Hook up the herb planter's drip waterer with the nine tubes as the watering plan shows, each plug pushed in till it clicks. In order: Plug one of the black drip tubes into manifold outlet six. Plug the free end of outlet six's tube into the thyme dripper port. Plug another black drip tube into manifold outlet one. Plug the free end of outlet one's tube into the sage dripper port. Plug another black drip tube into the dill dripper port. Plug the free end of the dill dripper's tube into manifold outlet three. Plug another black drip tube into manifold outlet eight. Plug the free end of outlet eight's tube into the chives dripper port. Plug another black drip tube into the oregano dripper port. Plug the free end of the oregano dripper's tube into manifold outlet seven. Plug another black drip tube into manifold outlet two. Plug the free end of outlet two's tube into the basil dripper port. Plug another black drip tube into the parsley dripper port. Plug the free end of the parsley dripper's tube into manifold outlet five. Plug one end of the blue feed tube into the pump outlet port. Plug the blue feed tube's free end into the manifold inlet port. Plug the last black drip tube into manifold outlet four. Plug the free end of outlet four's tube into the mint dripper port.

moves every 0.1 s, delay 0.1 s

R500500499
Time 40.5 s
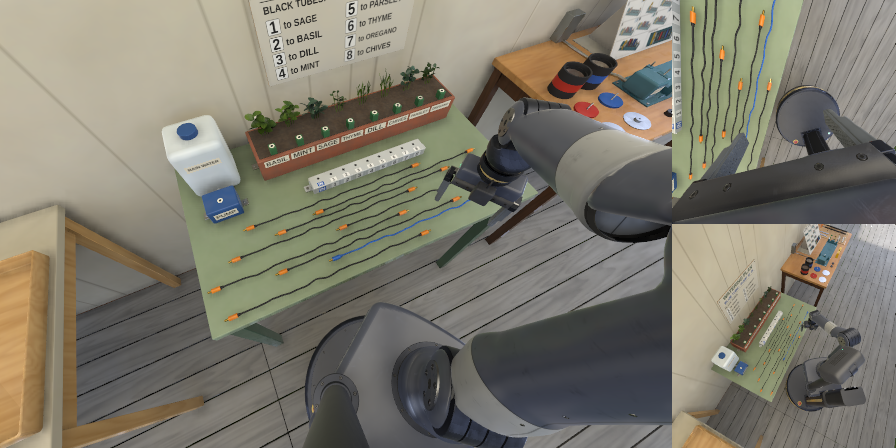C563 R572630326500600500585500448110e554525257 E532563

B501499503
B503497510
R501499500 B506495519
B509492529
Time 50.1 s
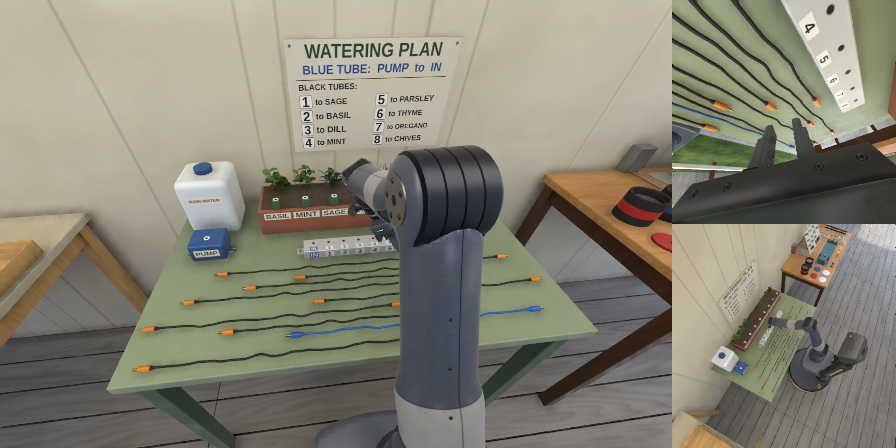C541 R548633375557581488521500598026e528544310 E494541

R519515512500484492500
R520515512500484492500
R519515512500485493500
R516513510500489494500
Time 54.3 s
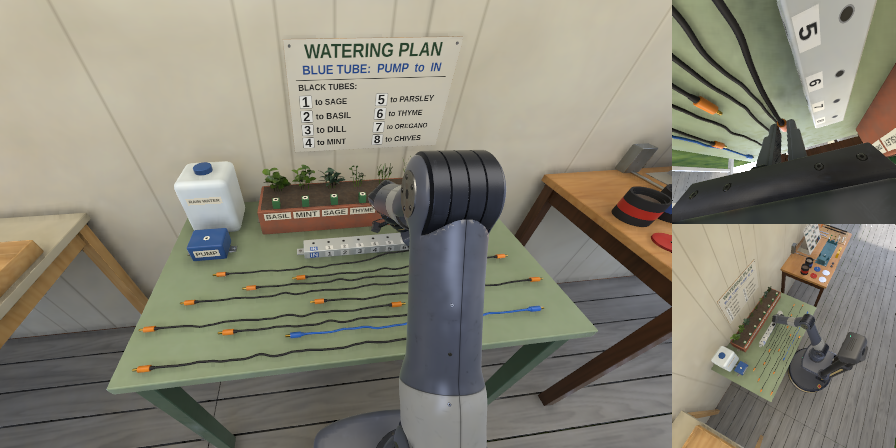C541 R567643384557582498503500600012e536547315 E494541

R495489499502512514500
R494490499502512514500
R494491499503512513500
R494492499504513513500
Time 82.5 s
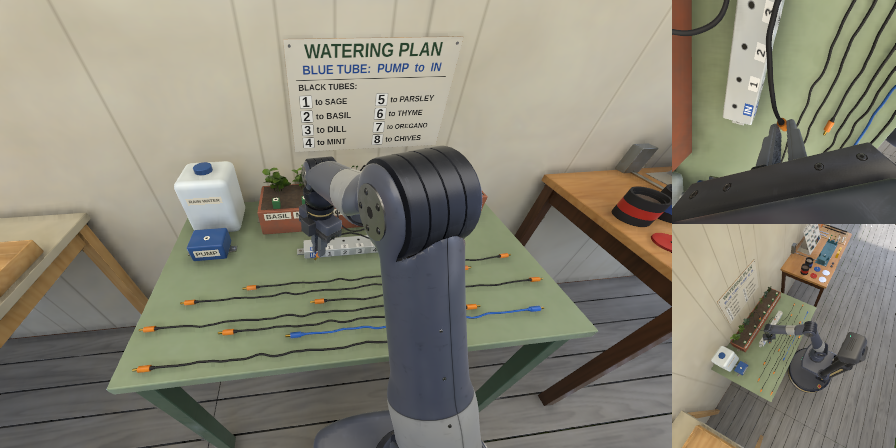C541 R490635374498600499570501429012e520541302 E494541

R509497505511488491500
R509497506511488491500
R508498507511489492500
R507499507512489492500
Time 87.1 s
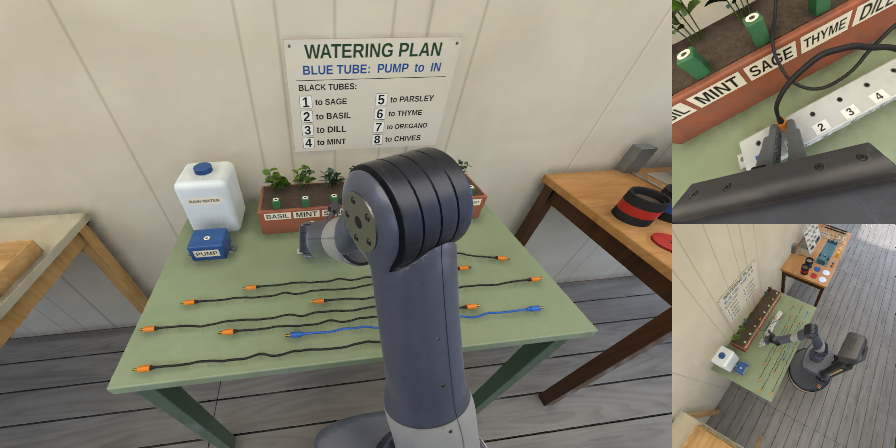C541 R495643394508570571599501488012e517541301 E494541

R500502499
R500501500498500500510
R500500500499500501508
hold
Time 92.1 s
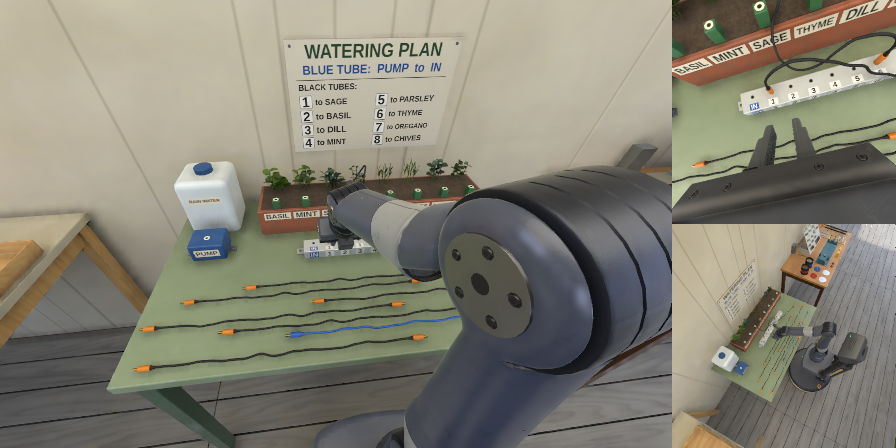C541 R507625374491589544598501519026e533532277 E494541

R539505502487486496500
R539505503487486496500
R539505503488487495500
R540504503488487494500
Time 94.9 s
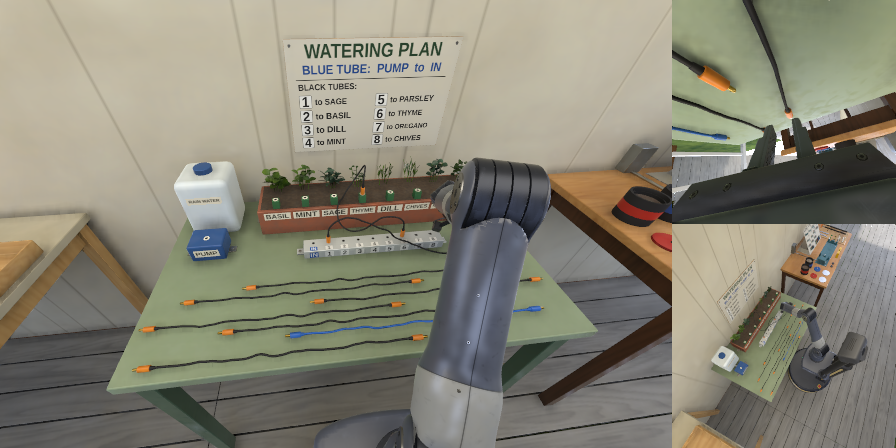C541 R613643383570571491513500599026e553553321 E494541

hold
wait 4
R499500500
hold
hold
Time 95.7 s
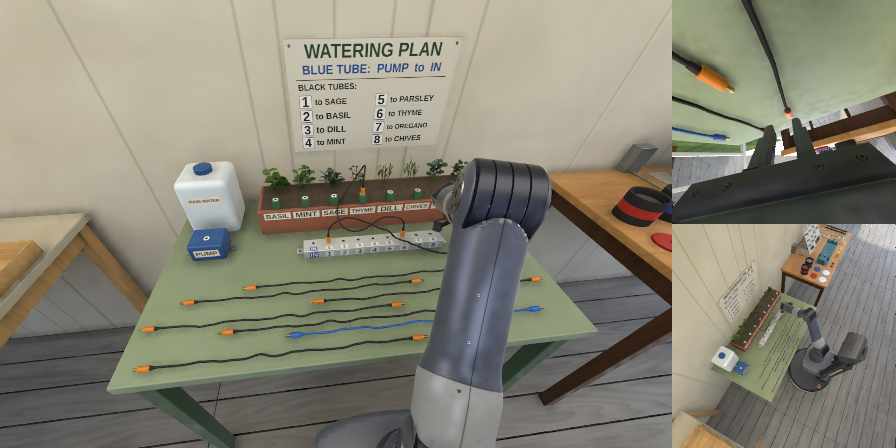C541 R613643383570571491513500599026e553553321 E494541

hold
R505502499500500500497
R511505500
R516507501
R518509500
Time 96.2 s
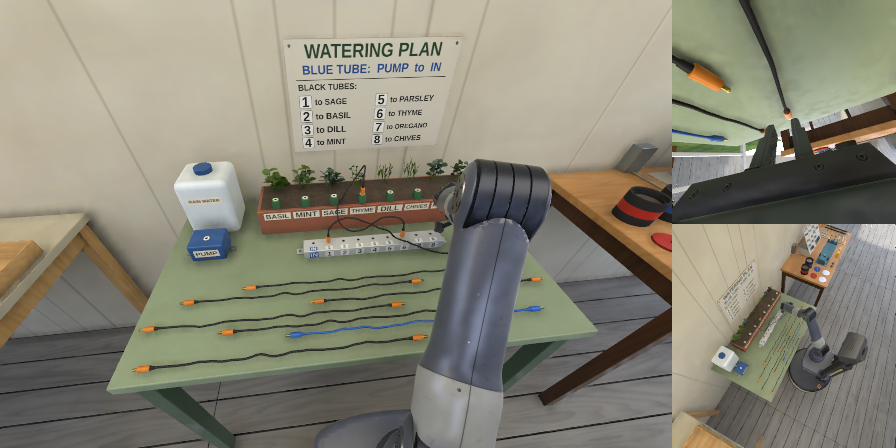C541 R616644384570571491513500599023e555555323 E494541

R516509500
R513509500
R508509500
R503508500
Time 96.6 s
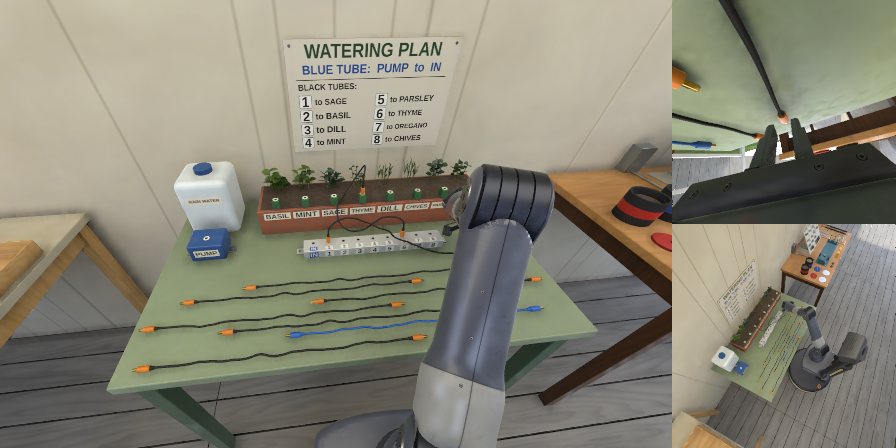C541 R623649384570571491513500599023e559558325 E494541

R501506499
R500505499
hold
hold
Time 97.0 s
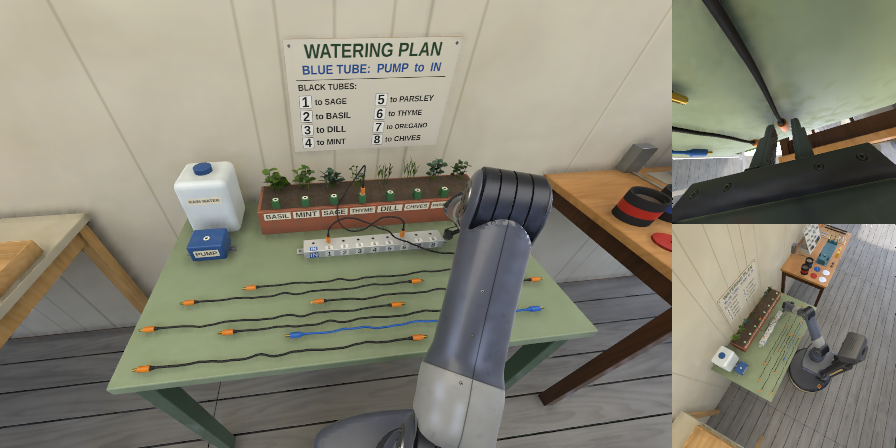C541 R623652384570571491513500599023e559559326 E494541

R500499499501500499478
hold
R500499499500500500500
hold
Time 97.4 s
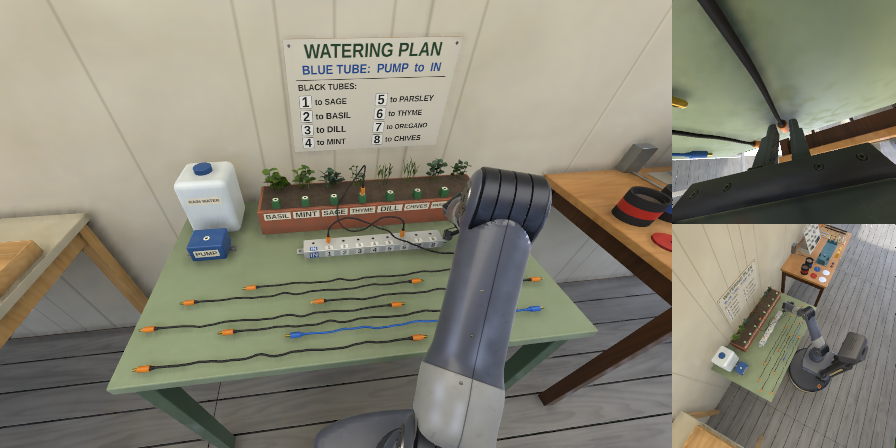C541 R623652384570570491513499599013e559559325 E494541

hold
hold
R496492500
R491484500500501501500
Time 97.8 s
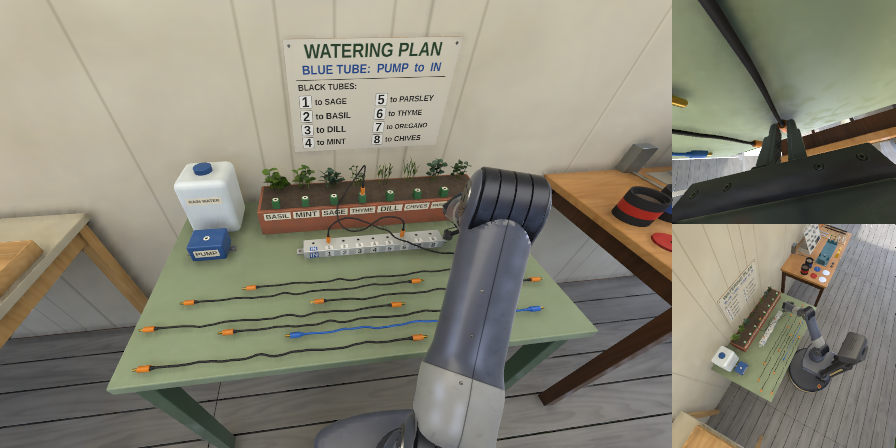C541 R623651384570571491513500599012e558559325 E494541

R486475501501502505500
R483467502502504509500
R477460503502507512500
R470457503502508515500
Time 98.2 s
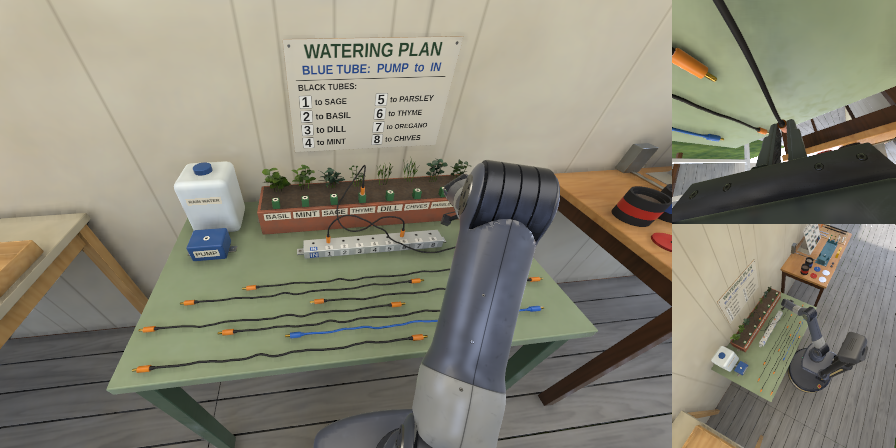C541 R615637385561579489519499598012e555553320 E494541

R464461504503508516500
R459466505504508515500
R453474506505508516500
R451481505505508516500
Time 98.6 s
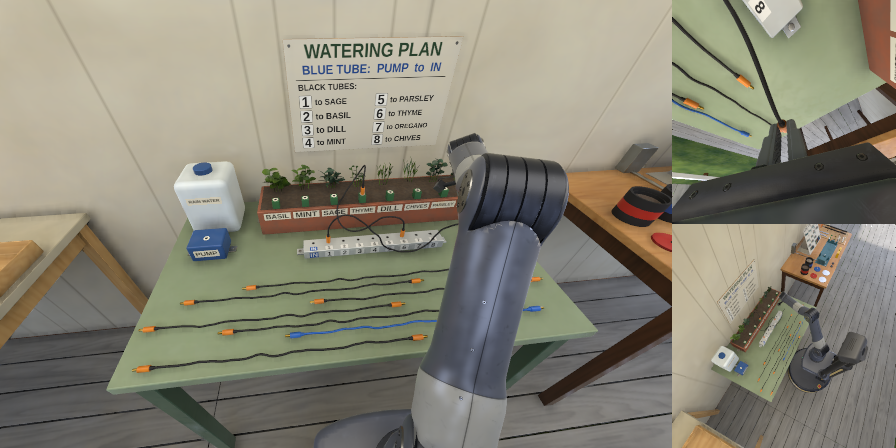C541 R597622388539591488530499595012e551549315 E494541

R450485505505509516500
R450488505506509515500
R449489505507508515500
R449488504507508516500
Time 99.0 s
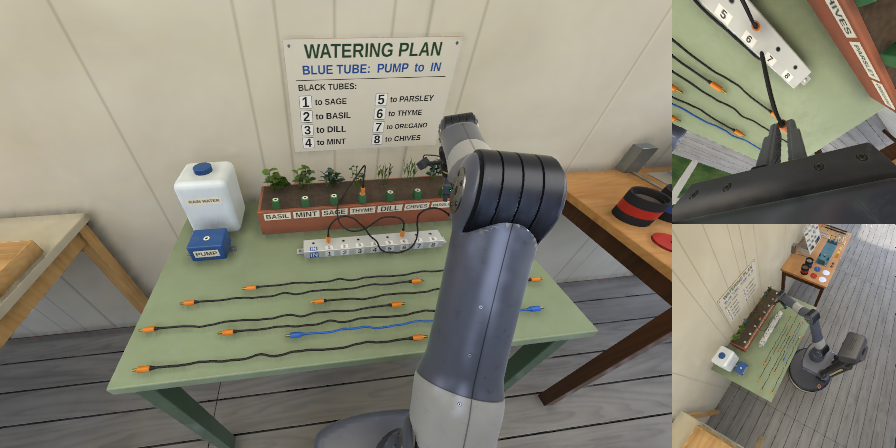C541 R575616390517598493542499591012e547546312 E494541

R450488504507509515500
R450489504508509515500
R450490504509508515500
R450489503509508514500
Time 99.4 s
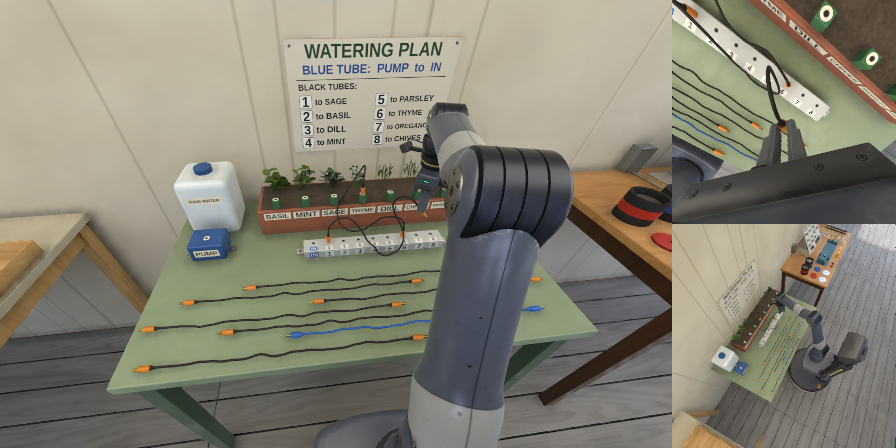C541 R553611392494600505553499585012e543542306 E494541

R450489503509508514500
R450489503510508514500
R450490503510508513500
R450490504510509513500
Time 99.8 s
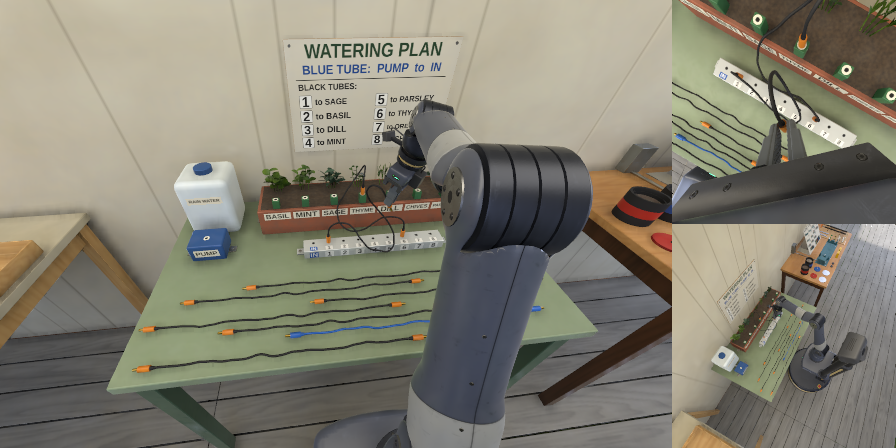C541 R530607394476595520563499577012e539538298 E494541

R451492508511509513500
R454496513512508512500
R461502523512508511500
R468508531512508511500
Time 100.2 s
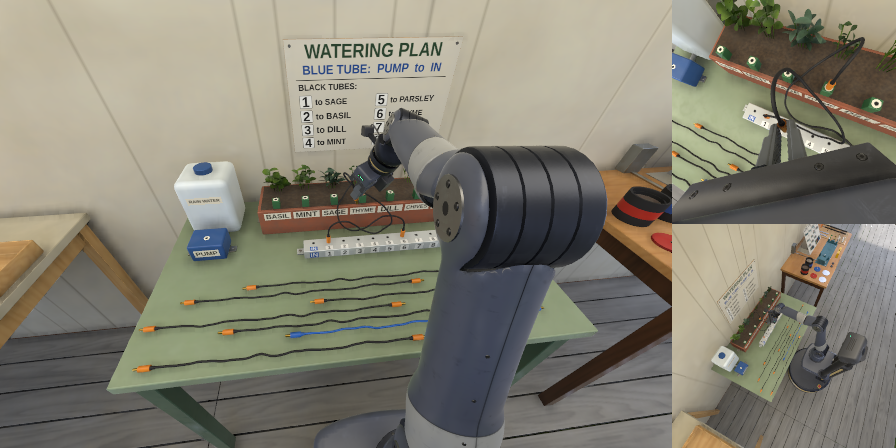C541 R510605400464584539573499569012e535536295 E494541

R477513535511507510500
R486514534510506508500
R490513531508505506500
R492511526505503504500
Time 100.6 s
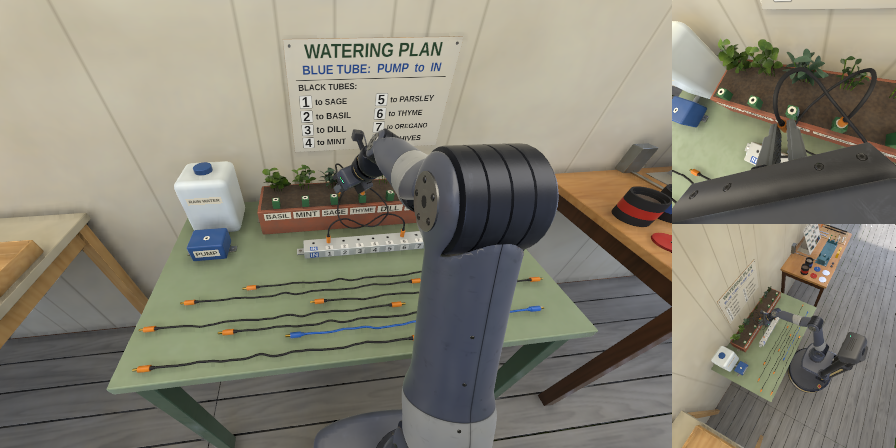C541 R502611415458573554579500561012e533540303 E494541

R494508519
R496505513
R498503508501500500500
R499501504
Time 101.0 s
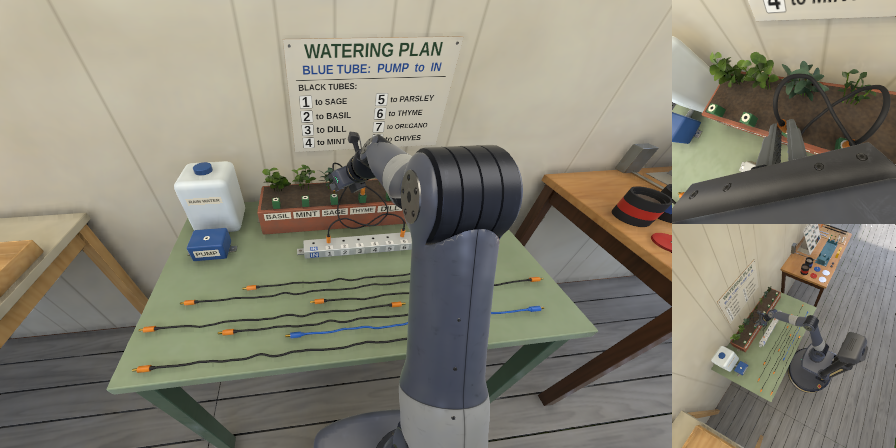C541 R499613421457571556579500561012e532543309 E494541

hold
hold
R500500499
hold
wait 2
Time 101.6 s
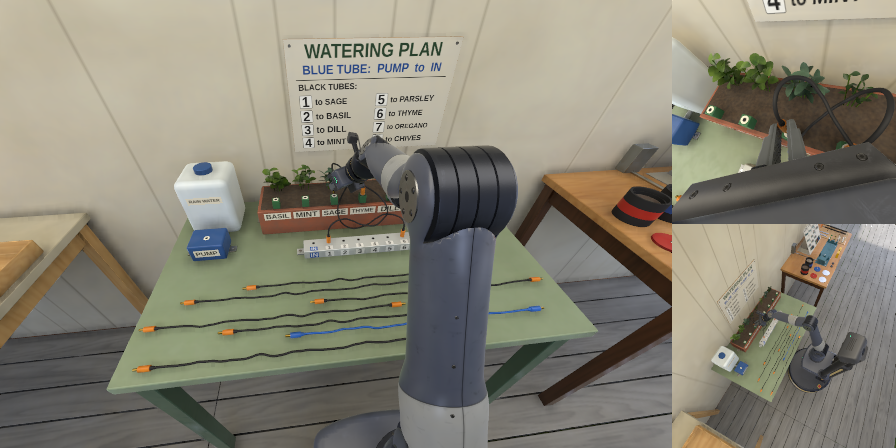C541 R499614422457571556579500561012e532543309 E494541

hold
hold
R502499499
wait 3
R501502499
R501505499501500501500
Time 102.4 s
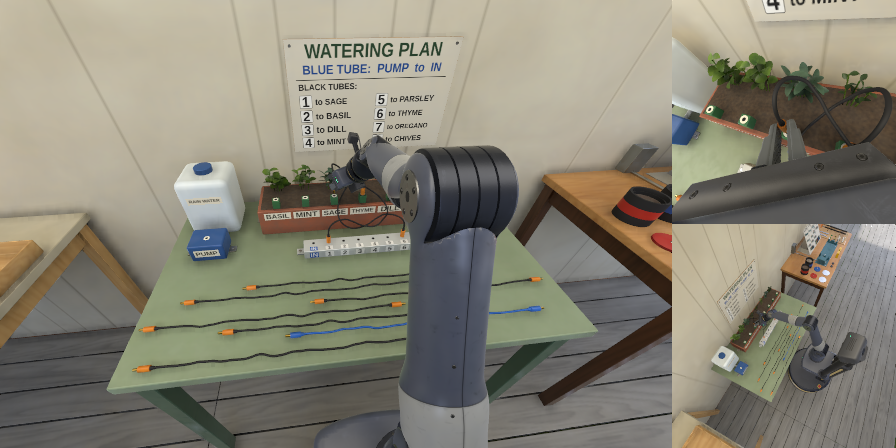C541 R500614421457571556579500561012e532543309 E494541

R501506499502501502500
R501505499
R501505499500500501500
R501505499
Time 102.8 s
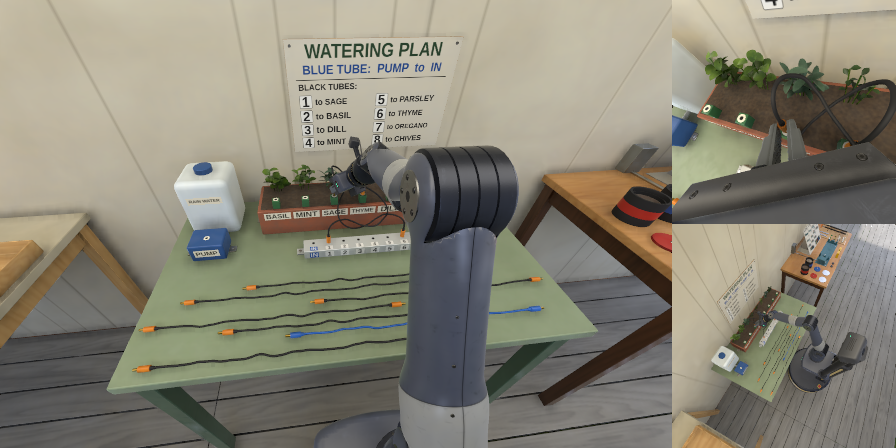C541 R500616421456569558580500560012e532543310 E494541

hold
hold
hold
R501505499
R501508499
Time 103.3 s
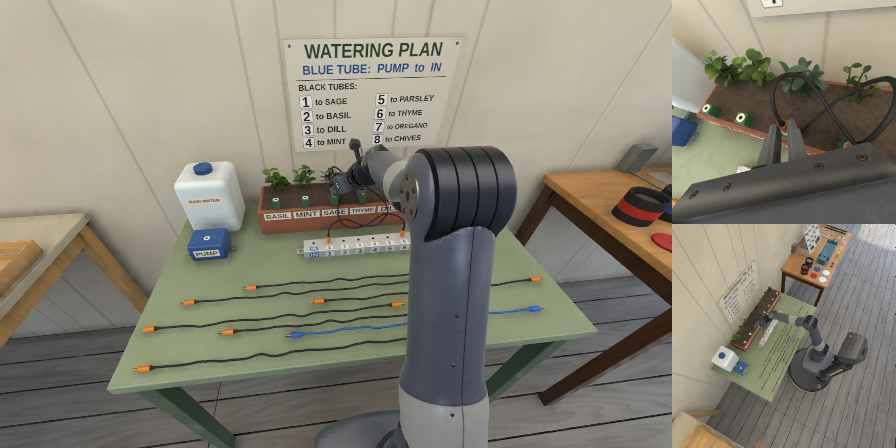C541 R500617422456569558580501560012e532544310 E494541

R501511499
R501512499
R501512499
hold
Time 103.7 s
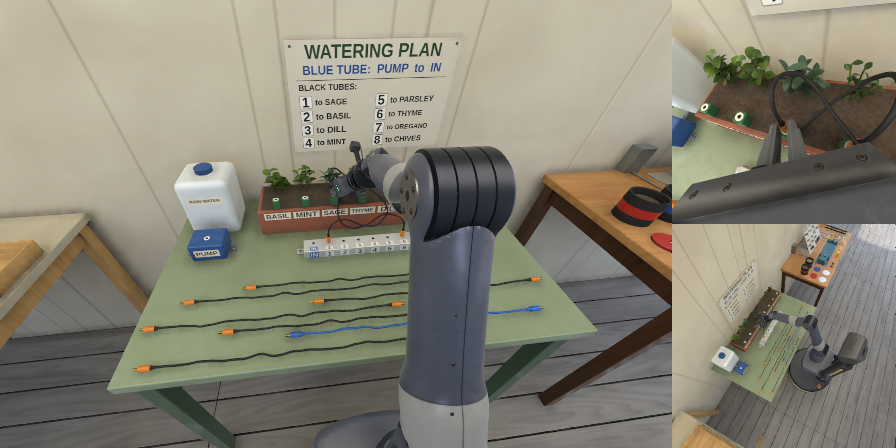C541 R500619422455568558580501560012e532544311 E494541

R501505499
R501502499
R501501499
hold
